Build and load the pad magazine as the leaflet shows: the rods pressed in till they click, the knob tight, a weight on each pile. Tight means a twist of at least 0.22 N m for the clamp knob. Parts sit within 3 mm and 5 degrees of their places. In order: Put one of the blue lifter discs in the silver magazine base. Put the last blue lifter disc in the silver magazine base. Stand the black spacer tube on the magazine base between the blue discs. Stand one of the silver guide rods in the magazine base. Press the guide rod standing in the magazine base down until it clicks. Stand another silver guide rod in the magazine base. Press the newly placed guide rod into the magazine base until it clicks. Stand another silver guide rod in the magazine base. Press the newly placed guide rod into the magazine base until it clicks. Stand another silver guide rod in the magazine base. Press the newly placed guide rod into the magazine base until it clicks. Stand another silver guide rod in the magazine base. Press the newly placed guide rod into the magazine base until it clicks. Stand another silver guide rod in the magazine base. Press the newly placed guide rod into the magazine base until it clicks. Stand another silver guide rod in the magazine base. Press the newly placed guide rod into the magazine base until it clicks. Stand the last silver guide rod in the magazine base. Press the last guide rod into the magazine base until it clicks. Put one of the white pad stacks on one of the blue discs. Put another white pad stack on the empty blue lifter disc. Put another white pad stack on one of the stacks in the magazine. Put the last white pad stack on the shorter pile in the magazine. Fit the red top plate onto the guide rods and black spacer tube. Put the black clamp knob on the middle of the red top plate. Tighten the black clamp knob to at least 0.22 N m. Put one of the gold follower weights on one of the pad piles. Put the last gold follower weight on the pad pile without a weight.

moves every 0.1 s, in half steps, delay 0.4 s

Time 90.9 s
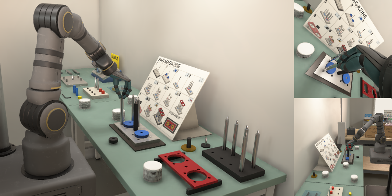C517 R479583542501600500594499534000t513532604i520543605m505545605e439507460

R504494498t500488500i501514500m501514501
R501480497i500509501m500508501
R504458495i499504500
R518440483
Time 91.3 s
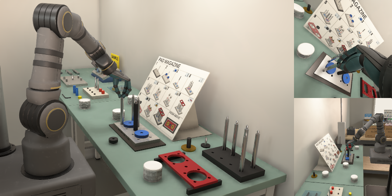C517 R479583543501600500594499534003t513531604i520546605m505547604e439507460

R538432466500502500500
R564448442500504500500
R586472424
R600492412500504500500
